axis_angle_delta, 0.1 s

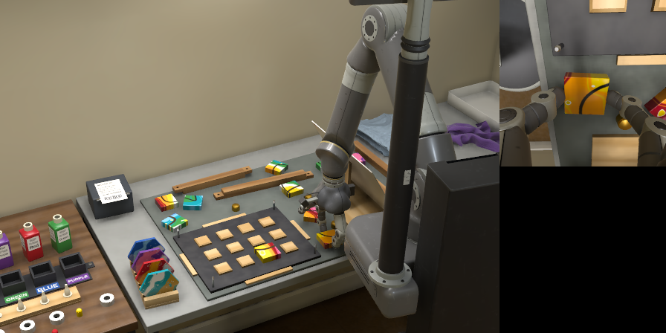R 442 87 46, 0 0 -100, 99 12 0, 52, tips 0 -35 177, 30 125 157, 0 40 179, -30 125 157. Base. Camera -1204 769 1363, 82 -22 -52, -27 -96 -1

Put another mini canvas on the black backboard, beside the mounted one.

position: 0.2 0.6 2.9; rotation: 0.00 -0.01 1.00 2.5; gripper: 3.7; thumb: 0.0 0.6 -0.1; index: 0.0 0.0 0.0; middle: 0.0 -0.7 -0.1; ring: 0.0 0.0 0.0
